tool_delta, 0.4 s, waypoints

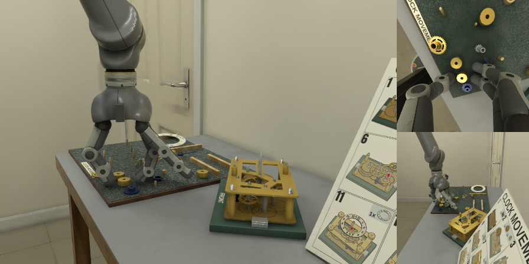R -145 233 629, 0 100 0, 99 0 16, 36, tips 0 -31 176, 30 29 178, 0 28 178, -30 122 159. Base. Camera 267, 0 22 97, 100 -1 0

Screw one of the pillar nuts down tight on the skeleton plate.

R500500500500500500494t500501500i500499500m500499500r500503498
